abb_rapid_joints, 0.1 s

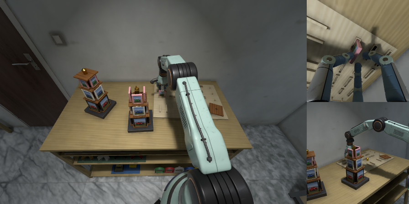R joints 26 64 49 1 57 10, 626 -317 93, 8 -6 -99, 80 -59 10, 25, tips 0 -20 147, 18 10 147, -18 10 146. Torso joints 312. Base. Head -34 47. Camera 35 166 764, 56 -38 -74, -56 -83 0
MoveAbsJ [26.0,63.5,49.0,1.0,57.3,10.3], vmax, fine, tool0;
g_MoveTo 24.8;
Set_thumb [0.0,-20.0,146.6];
Set_index [17.8,10.4,146.7];
Set_middle [-17.9,10.2,146.5];
Set_torso [312.1];
Set_base [0.0,0.0,0.0];
Set_head [-34.0,47.3];

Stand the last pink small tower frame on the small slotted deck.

MoveAbsJ [26.0,64.7,48.6,1.0,56.5,10.4], vmax, fine, tool0;
g_MoveTo 16.4;
Set_thumb [0.0,-15.1,146.6];
Set_index [13.4,7.7,146.7];
Set_middle [-14.0,8.3,146.4];
Set_base [-0.1,-0.1,0.0];
